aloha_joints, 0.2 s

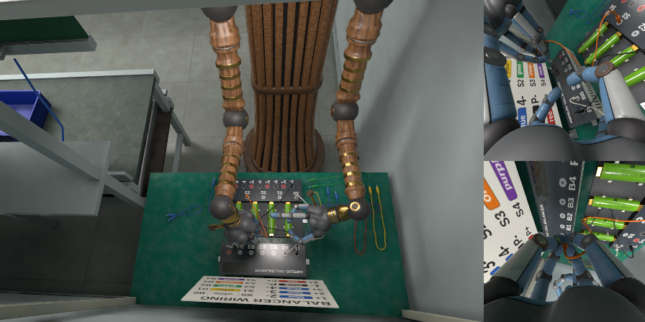R joints -6 22 8 88 15 -98 -137, 753 -155 237, 20 30 -93, -75 66 4, 5, tips 0 -11 179, 12 -1 180, -2 14 181, -13 0 180. L joints -9 16 11 80 57 -86 -1, 704 -9 243, 14 -86 -49, -99 -8 -15, 21, tips 0 20 163, 143 0 160, 0 -21 163, -146 0 157. Torso joints 622. Base. Camera 934 -63 1466, -39 -11 -92, -4 99 -10
[-0.156, 0.285, 0.189, 1.396, 0.997, -1.506, -0.019, 0.11, 0.000, 0.020, 0.163, 0.143, 0.000, 0.160, 0.000, -0.021, 0.163, -0.146, 0.000, 0.157, -0.113, 0.391, 0.147, 1.532, 0.254, -1.706, -2.386, 0.03, 0.000, -0.011, 0.179, 0.012, -0.001, 0.180, -0.002, 0.014, 0.181, -0.013, 0.000, 0.180, 0.622, 0.000, 0.000, 0.000]

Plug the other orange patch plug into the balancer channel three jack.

[-0.151, 0.231, 0.196, 1.483, 0.919, -1.482, 0.122, 0.11, 0.000, 0.021, 0.163, 0.146, 0.000, 0.157, 0.000, -0.021, 0.163, -0.146, 0.000, 0.158, -0.085, 0.518, 0.105, 1.332, 0.197, -1.759, -2.457, 0.00, -0.001, 0.008, 0.168, -0.012, 0.008, 0.164, 0.002, -0.015, 0.161, 0.014, -0.003, 0.162, 0.622, 0.000, 0.000, 0.000]
